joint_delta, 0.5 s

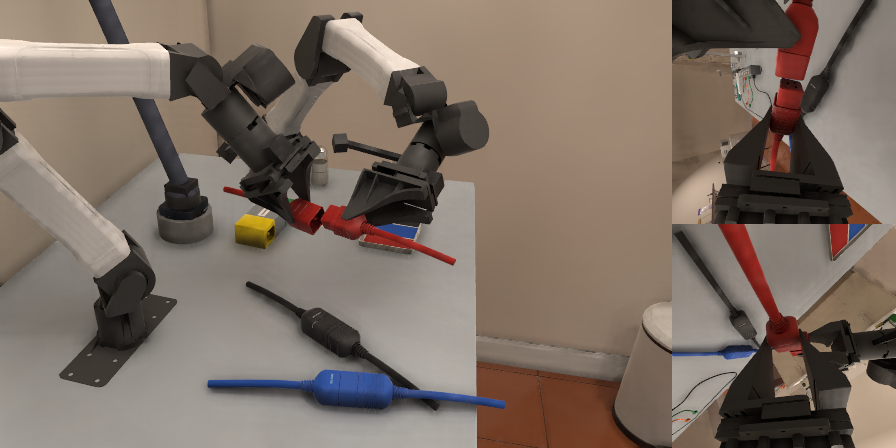R joints 43 -31 127 48 108 66, 264 -129 954, 62 15 -77, 33 84 43, 37. L joints 39 42 63 44 34 36, 349 -131 950, -29 -83 -48, 16 45 -88, 29. Camera 523 -865 1358, -23 85 -48, 96 27 2

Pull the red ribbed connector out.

R533651502458526431490 L461497440653606445490
